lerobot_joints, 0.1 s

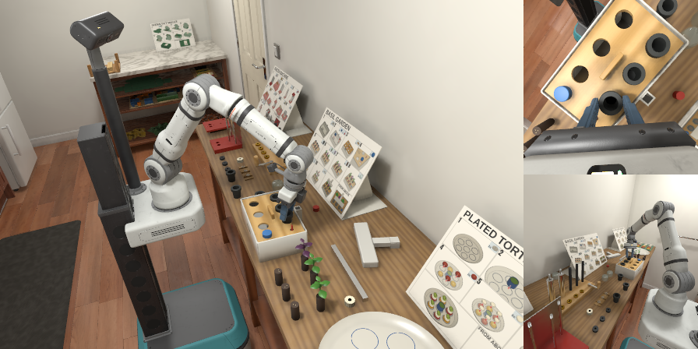R joints 46 33 92 0 70 2, 421 -371 115, -18 19 -97, 75 66 0, 43. Torso joints 511. Base. Camera 87 -1404 920, 21 83 -51, 95 -30 -10
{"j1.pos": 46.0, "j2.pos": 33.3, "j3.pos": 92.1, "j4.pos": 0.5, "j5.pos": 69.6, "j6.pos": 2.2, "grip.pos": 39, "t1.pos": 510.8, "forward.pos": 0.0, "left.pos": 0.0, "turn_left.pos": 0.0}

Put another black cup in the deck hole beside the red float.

{"j1.pos": 46.0, "j2.pos": 34.4, "j3.pos": 92.8, "j4.pos": 0.5, "j5.pos": 67.8, "j6.pos": 2.2, "grip.pos": 30, "t1.pos": 510.9, "forward.pos": 0.0, "left.pos": 0.0, "turn_left.pos": 0.0}
